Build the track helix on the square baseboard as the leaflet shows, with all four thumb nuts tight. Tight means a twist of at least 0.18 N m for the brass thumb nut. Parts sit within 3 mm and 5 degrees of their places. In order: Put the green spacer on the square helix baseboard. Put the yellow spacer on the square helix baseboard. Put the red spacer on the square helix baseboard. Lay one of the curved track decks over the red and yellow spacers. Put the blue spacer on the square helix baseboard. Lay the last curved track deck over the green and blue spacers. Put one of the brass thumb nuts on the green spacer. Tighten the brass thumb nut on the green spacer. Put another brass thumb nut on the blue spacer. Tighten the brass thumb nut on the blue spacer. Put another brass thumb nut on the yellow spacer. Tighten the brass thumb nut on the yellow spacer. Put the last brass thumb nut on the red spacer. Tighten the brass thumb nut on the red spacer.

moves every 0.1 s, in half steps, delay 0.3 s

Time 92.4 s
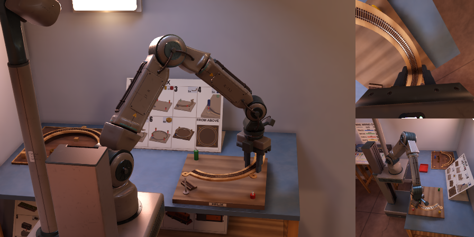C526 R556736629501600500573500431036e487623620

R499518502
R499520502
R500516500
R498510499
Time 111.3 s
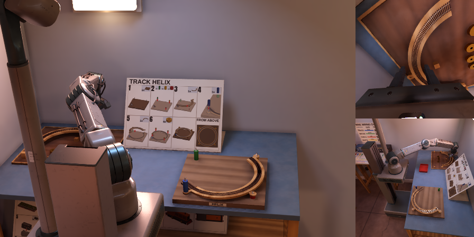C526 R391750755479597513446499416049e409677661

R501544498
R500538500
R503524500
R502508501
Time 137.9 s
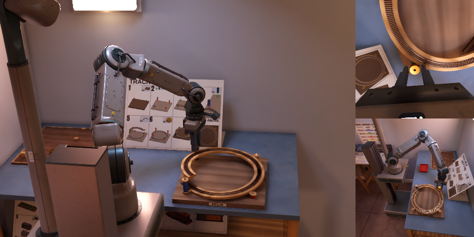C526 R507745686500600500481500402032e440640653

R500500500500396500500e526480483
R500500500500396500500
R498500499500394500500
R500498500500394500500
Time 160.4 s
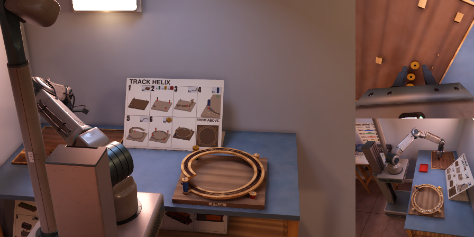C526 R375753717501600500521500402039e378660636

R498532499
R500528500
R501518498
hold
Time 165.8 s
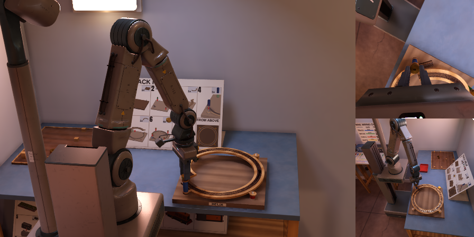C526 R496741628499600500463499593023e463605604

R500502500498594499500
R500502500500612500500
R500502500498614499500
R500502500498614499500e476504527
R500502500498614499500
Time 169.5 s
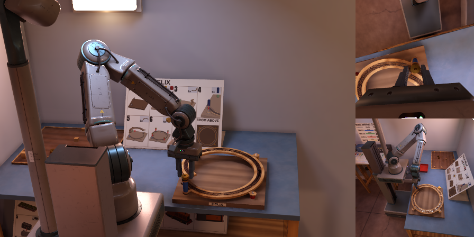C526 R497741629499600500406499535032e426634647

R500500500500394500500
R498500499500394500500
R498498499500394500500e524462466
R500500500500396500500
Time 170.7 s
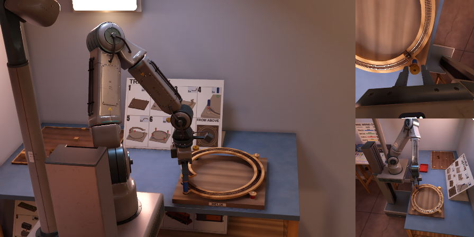C526 R496741629501600500525500403032e443612624

R500500500500394500500
R501500498500394500500
R500500500500394500500
R499500502502396501500e524492476
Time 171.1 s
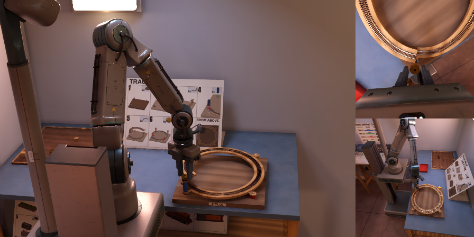C526 R496741629501600500586500448032e450608617

R500500500502396501500
R500500500500394500500
R500498500500394500500
R500500500500396500500
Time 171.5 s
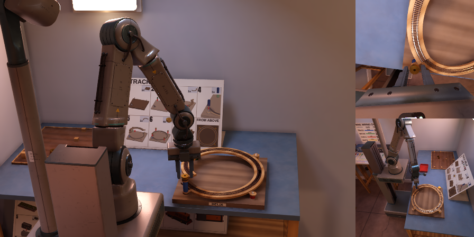C526 R496741629500600501597500524032e455606612

R500500500500402500500
R500500500500438500500
R500500500500478500500
hold
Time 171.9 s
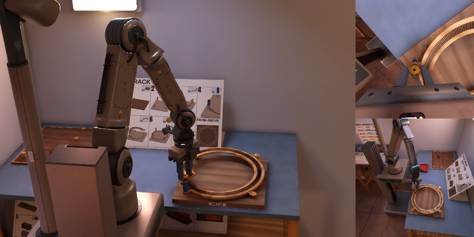C526 R496741629500600500552500585032e460605607

R500500500500500500486
hold
hold
hold
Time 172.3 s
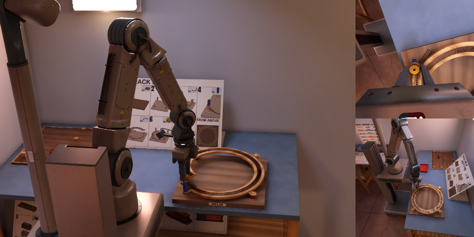C526 R496741629500600500535500594031e461605607

R500500500500508500500
R500500500500544500500e488502511
R500500500500584500500
R500500500500602500500
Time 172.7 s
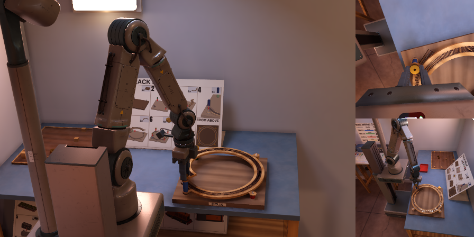C526 R496741628500600500537500593023e460605607

R500500500500606500500
R500500500500606500500e475506526
R500500500498606499500
R500500500498604499500
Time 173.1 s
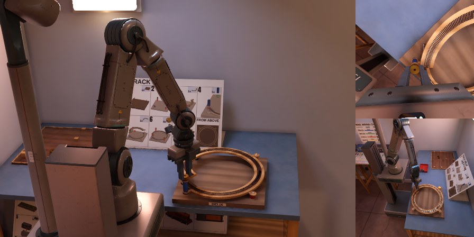C526 R496741628500600501588500548023e457606610

R500500500500604500500
R500500500500606500500e471512530
R500500500498606499500
R500500500498606499500
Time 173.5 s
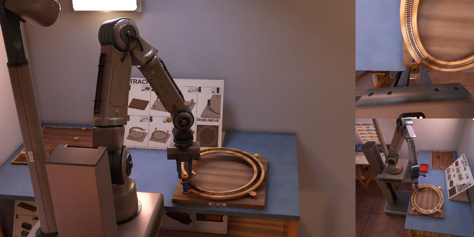C526 R496741628500600501596500473023e451608616

R500500500500606500500
R501500498500606500500e466524539
R501500498498604499500
R500500500498604499500
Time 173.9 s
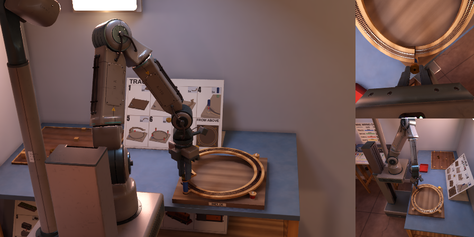C526 R496741628500600500548500412023e445611623

R500500500498606499500
R500500500498606499500e466536545
R501500498500606500500
R501500498500606500500e467540541
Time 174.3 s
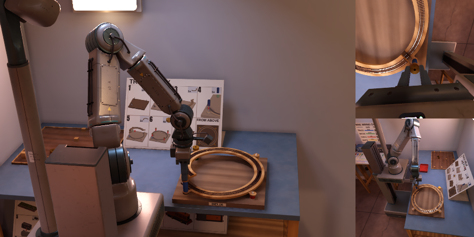C526 R496741628500600500473500404023e437617631

R501500498498606499500
R500500500497604500500
R500500500499604502500
R500500500500606500500e477542533
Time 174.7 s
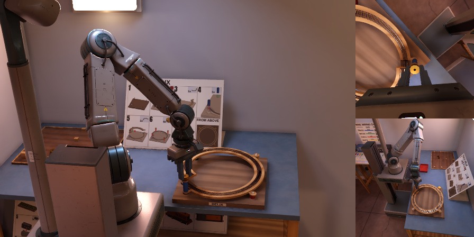C526 R496741628500600500412500452023e430625640

R500500500500600500500
R500500500500562500500
R500500500500522500500
hold
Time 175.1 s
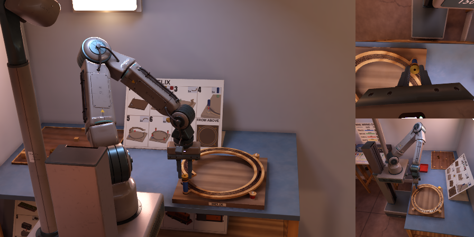C526 R496741629499600500403499526023e426634646

hold
R500500500500500500515
R500500500500500500509
hold
hold
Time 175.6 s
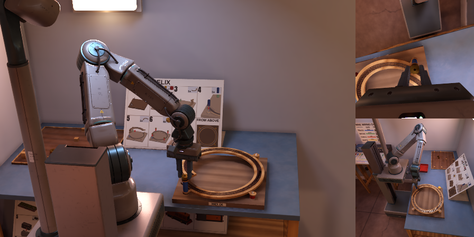C526 R496741629499600500406499535023e425634647

R501498498500492500500
R501500498500456500500
R500500500500418500500e511474481
R498500499500398500500
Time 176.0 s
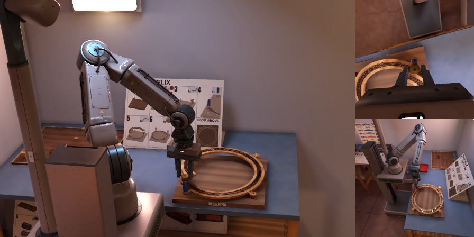C526 R496741629499600500406499534032e426634646

R498500499500394500500
R501500498500394500500e525462468
R503498500500394500500
R499498502500394500500
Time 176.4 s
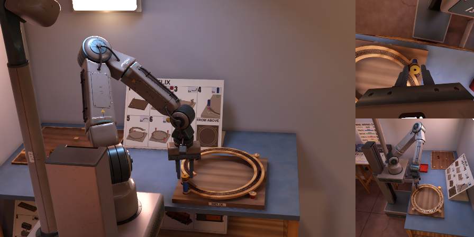C526 R496741628500600499403500475032e429627641

R500500500500394500500e529464464
R501500498500394500500
R500500500500396500500
R500500500502396501500e533472462
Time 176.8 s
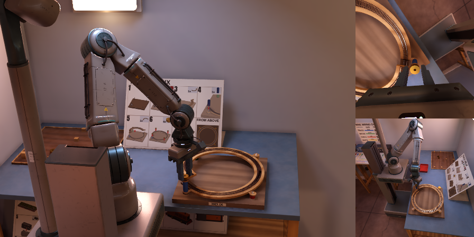C526 R496741628501600499449500414032e435619633

R500500500500394500500
R502500501500394500500
R500498500500394500500
R500498500500394500500
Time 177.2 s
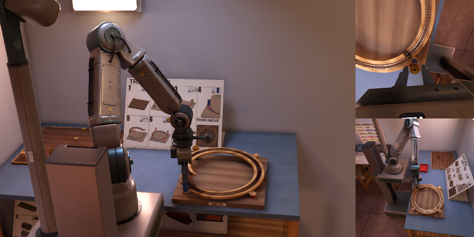C526 R496741628501600500524500403032e443613625

R500500500500394500500e526486473
R500500500500396500500
R500500500500396500500
R500500500499394502500
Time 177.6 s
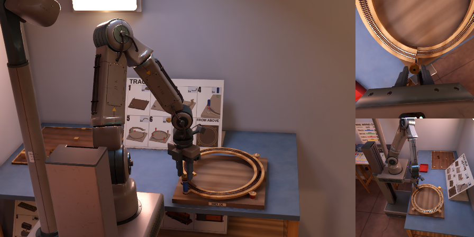C526 R496741628501600501586500449032e450608618

R500500500500394500500
R500500500500394500500
R498500499502396501500e520494480
R500500500502396501500
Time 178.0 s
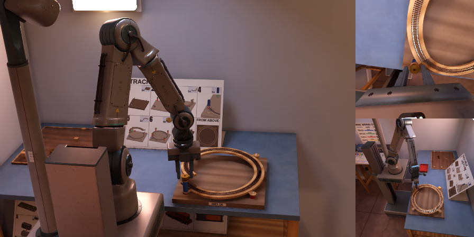C526 R496741629500600500597500525032e455606612

R500500500500402500500
R500498500500438500500
R500498500500478500500
hold
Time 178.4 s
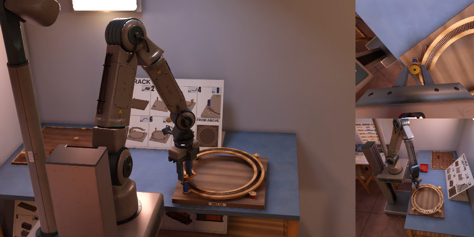C526 R496741629500600501552500586032e460605608

R500500500500500500486
hold
hold
hold
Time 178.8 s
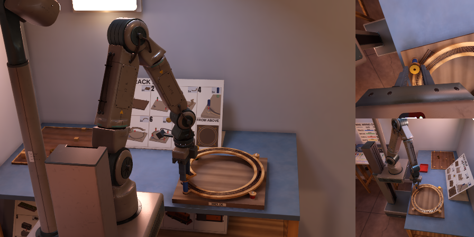C526 R496741629500600500535500594032e460605607

R500500500500508500500
R500502500500544500500
R500502500500584500500
R500502500500602500500e478506523
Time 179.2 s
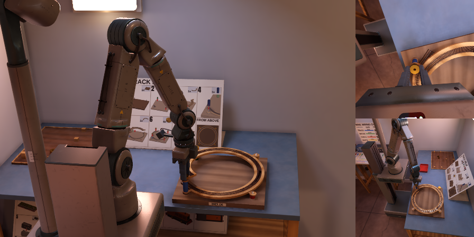C526 R496741629500600500537500593023e460605607

R500502500500606500500
R500502500498608499500
R500502500498608499500
R500502500500608500500
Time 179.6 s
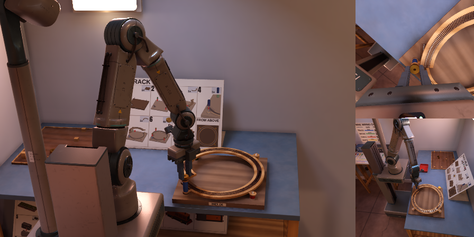C526 R496741628500600501587500549023e456606611

R502502501500606500500e473512535
R502502501500606500500
R502502501498608499500
R502502501498608499500
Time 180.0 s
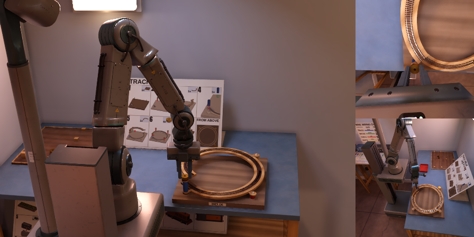C526 R496741628500600501596500473023e451608616

R502502501498608499500e465522541
R502500501500606500500
R502500501500606500500e465528544
R501502498498606499500
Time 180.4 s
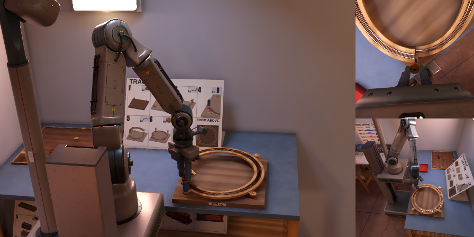C526 R496741628500600500549500413023e444611623

R501502498498608499500
R501500498498608499500
R500500500498606499500e465540541
R500500500498606499500
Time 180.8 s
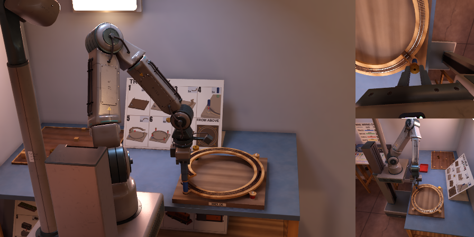C526 R496741629500600500473500404023e437617632

R500500500498606499500e467544541
R500500500500606500500
R500500500500606500500
R500500500500606500500e477544533
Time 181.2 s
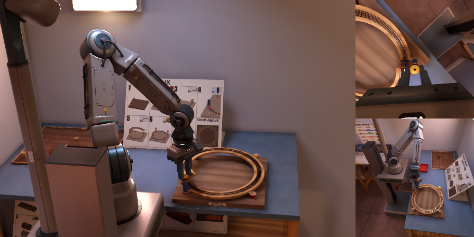C526 R496741629500600499413500451023e430626640

R500500500500598500500
R500500500500562500500
hold
hold
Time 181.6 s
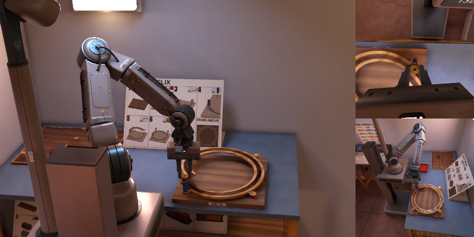C526 R496741629500600500403500525023e425634646

hold
R500500500500500500515
R500500500500500500509
hold
hold
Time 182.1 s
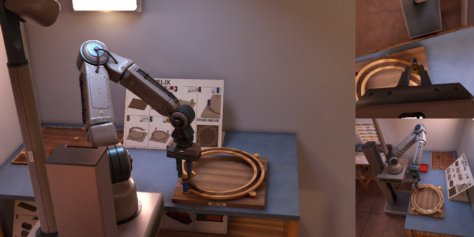C526 R496741629500600500406500535023e425635647

R501500498500476500500
R501500498500430500500
R501500498500398500500e517466475
R500500500500388500500
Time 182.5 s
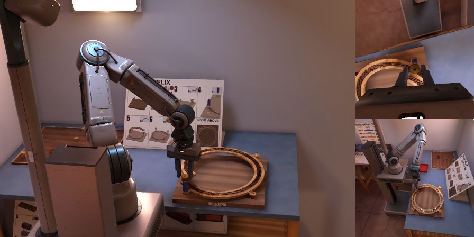C526 R496741629500600500406500533032e425634646

R500500500500388500500
R500500500500388500500e527460465
R501500498500386500500
R500500500500386500500
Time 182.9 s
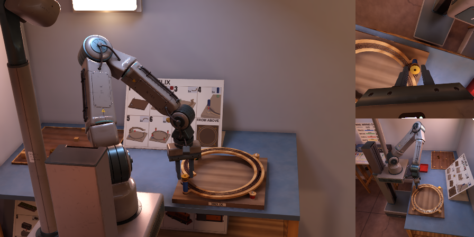C526 R496742629500600500408500462032e430626640

R500498500500388500500e531464461
R500498500500388500500
R500500500500388500500
R500500500500388500500e534474461
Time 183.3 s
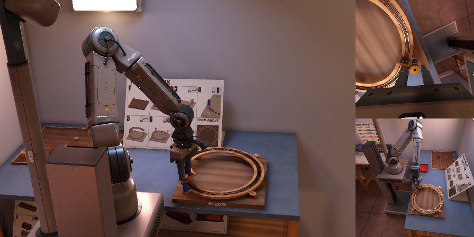C526 R496742629501600500467500406032e437617632

R501500498500386500500
R500500500500386500500
R500500500502388501500
R500500500500388500500e528486468
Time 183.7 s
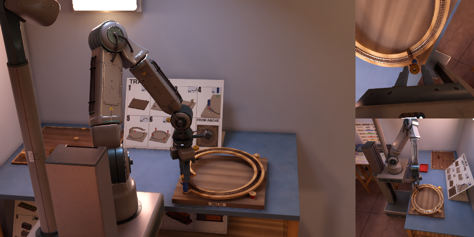C526 R496741629501600500548500412032e445611623

R500498500500388500500
R500498500500388500500
R501500498500388500500
R500500500500388500500e521494479
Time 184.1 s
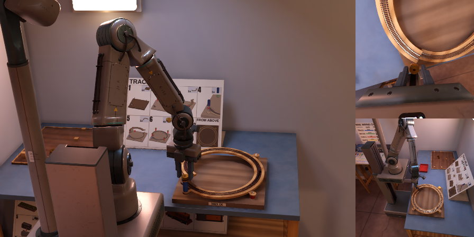C526 R496742628501600501597499477032e452608616

R499500502500388500500
R500500500500388500500
R501500498500388500500
R500500500502386501500
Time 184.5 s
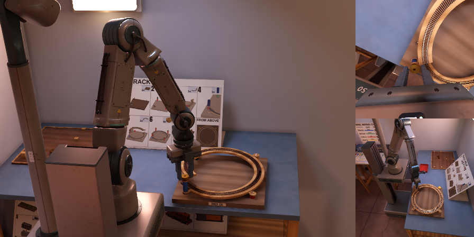C526 R496741629500600501582499557032e457606610

R500500500502386501500
R501500498500388500500
R500500500500414500500e524498476
R499500502500458500500
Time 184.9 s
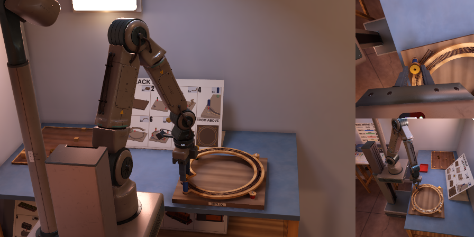C526 R496741629499600501512499599032e463605605

hold
hold
R500500500500500500486
hold
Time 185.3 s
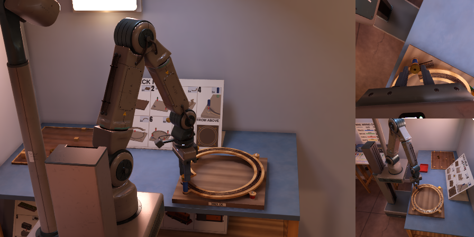C526 R496742628500600500463500593032e466605602

hold
hold
R498500499500526500500
R498500499500570500500e496500502
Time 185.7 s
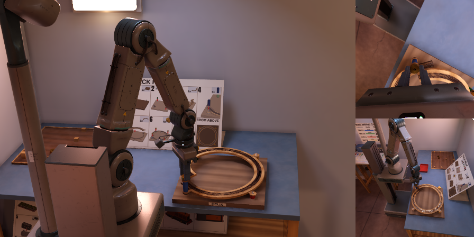C526 R496742629500600500463500593023e466605602

R498500499500602500500
R500500500500612500500
R499500502500612500500
R499500502500614500500
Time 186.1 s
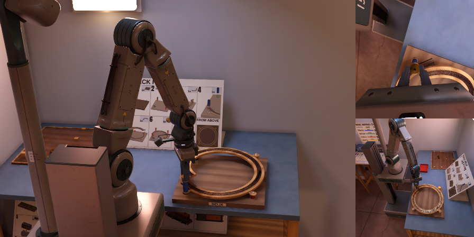C526 R496742629500600500495500600023e465605603

R499500502500614500500
R499500502500612500500
R500500503500612500500e475506529
R500500503499612502500
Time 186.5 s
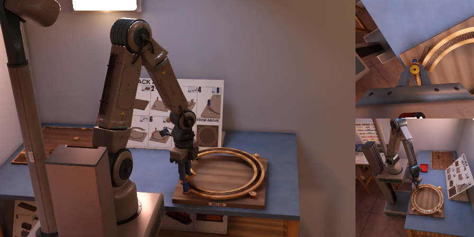C526 R496742628500600501572499570023e461605606

R500500503499614502500
R500500503498614499500
R502500501498612499500
R502500501500612500500
